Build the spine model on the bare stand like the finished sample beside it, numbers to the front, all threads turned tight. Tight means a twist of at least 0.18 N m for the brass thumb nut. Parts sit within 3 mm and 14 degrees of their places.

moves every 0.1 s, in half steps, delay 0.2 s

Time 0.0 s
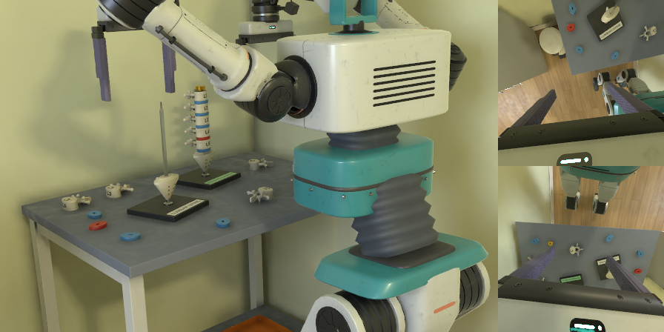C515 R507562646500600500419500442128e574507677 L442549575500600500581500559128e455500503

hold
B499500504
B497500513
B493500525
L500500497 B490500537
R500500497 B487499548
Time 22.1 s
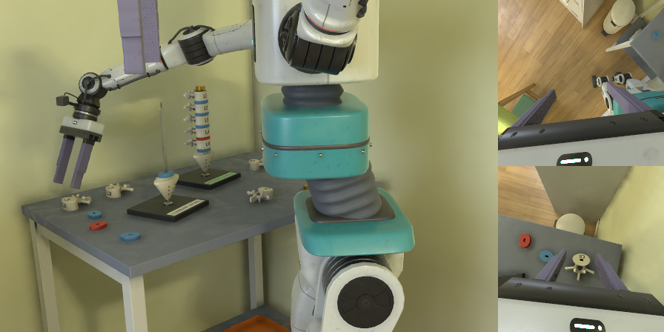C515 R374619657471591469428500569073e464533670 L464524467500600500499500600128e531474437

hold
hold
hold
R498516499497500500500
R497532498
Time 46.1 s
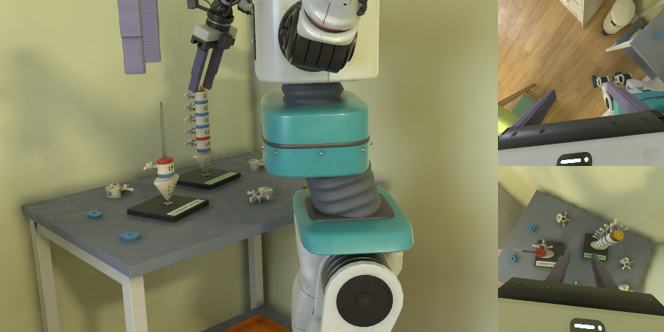C515 R463563686469592523560500580051e551526693 L464524467500600500499500600128e531474437

R558550555498572499500e526498490
R561552552498572499500e523498490
R564554552498570499500e516500489
R563556549498570499500e513496493
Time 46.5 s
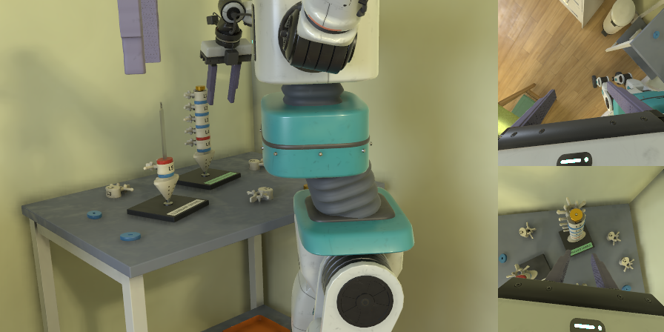C515 R476574699486593534593501537051e558525690 L464524467500600500499500600128e531474437

R566558546498572499500e512498494
R568558543498572499520e511508493
R568556540500570500500
R567558537500570500500
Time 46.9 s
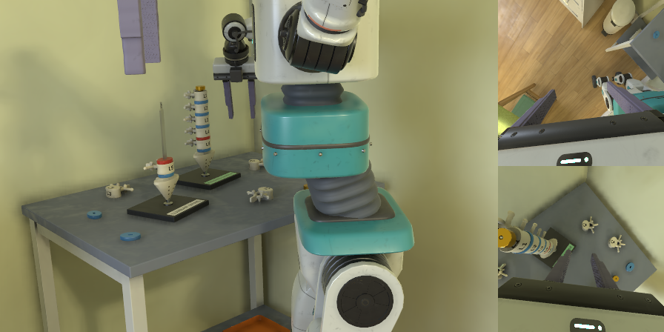C515 R491587710506593535598500483051e562525688 L464524467500600500499500600128e531474437

R569560535499570502500e508512493
R568560533499570502500e508516493
R568558530499570502500e505518494
R566556526499570502500e505518494
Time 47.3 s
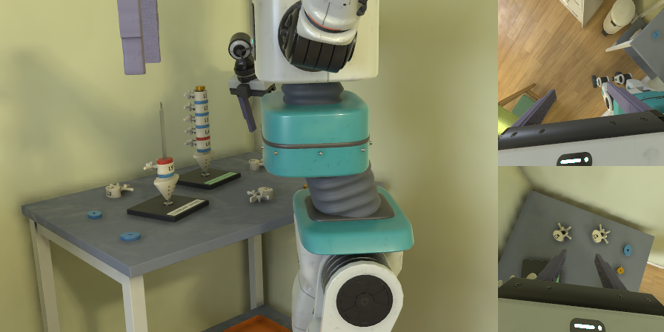C515 R506600718523594526575500434071e564527686 L464524467500600500499500600128e531474437

R564556522500570500500e505520494
R561554519502570501500e503526492
R550548514502566501500e499526494
R538540509500558503500e499524494
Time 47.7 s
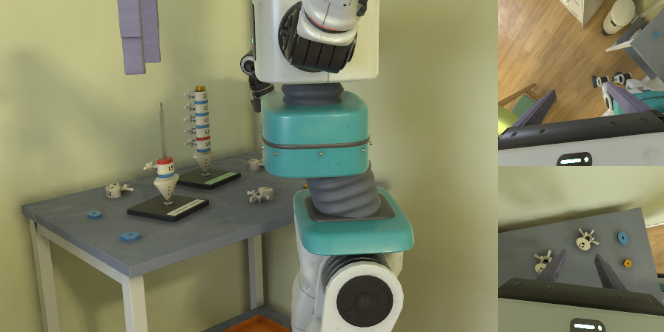C515 R521613723532594509529499404071e565531685 L464524467500600500499500600128e531474437

R524528506500544503500e497518498
R513516503500530500500e496512499
R504506501501514498500
hold
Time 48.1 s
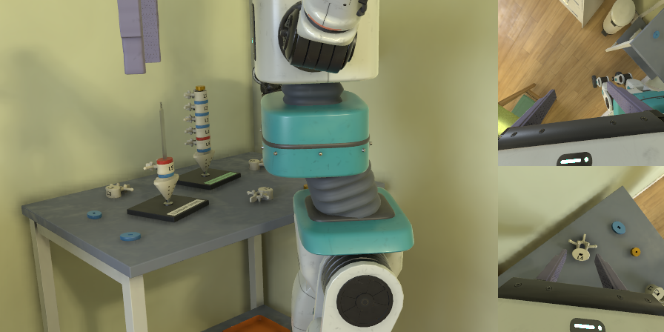C515 R529621725532595496489500401071e565537684 L464524467500600500499500600128e531474437

R500500500500500500500
R500500500
hold
R498502499
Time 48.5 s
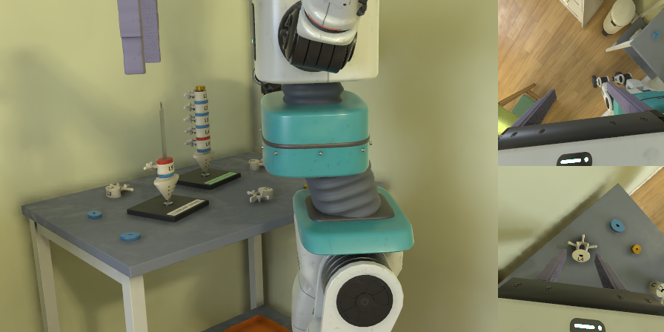C515 R529622725533594495485500401071e564537684 L464524467500600500499500600128e531474437

R500514500502498501500
R500528500
R500538500
R499540502
R500532500
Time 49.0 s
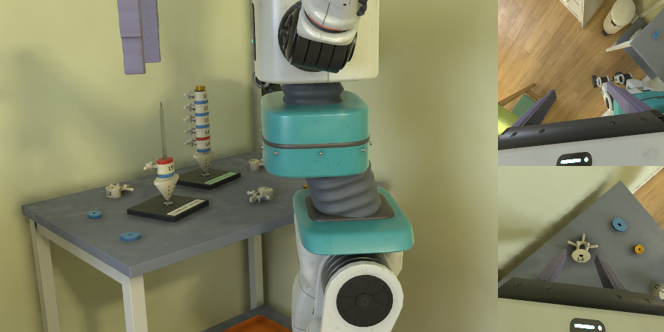C515 R529625725532595496486500401071e564538684 L464524467500600500499500600128e531474437

R500520500
hold
R500502500
hold
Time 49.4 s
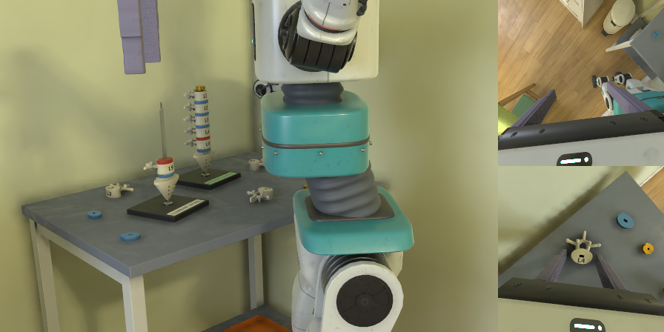C515 R529632725532595496486500401071e562540685 L464524467500600500499500600128e531474437

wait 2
R500500500500500500460
R500500500500500500460
R500500500500500500460
hold
R500500500500500500460
R500500500500500500490
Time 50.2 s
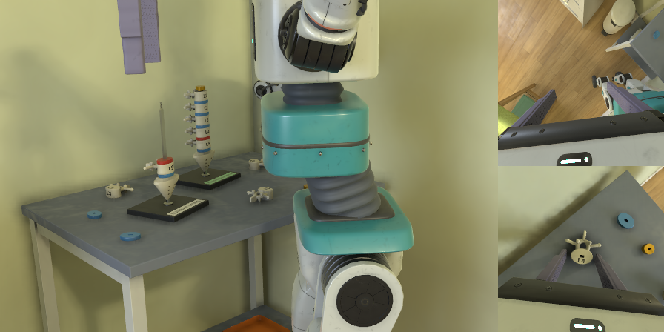C515 R529632725532595496486500401062e562540685 L464524467500600500499500600128e531474437

R500496500500500500490e504506495
R500472500500500500490
R497446498499496502500
R482424484500472500500e522474494
